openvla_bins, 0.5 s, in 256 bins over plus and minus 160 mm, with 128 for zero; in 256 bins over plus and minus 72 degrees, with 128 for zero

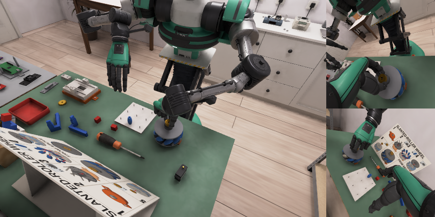R -148 -113 714, -5 72 69, 0 69 -72, 96, tips 15 -12 123, 21 106 124, 4 106 125, -13 107 122, -28 104 102. L 23 47 664, -4 72 69, 21 68 -70, 22, tips 15 -27 124, 24 -64 126, 6 -64 125, -10 -40 63, -21 -40 57. Base. Camera 1408, 4 -72 -69

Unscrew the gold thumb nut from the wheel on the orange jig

128 128 128 128 128 128 255 128 128 128 128 128 128 128 128 128 128 128 128 128 128 128 128 128 127 132 67 69 18 129 127 128 128 129 127 128 130 128 128 127 124 127 127 126 128 128 128
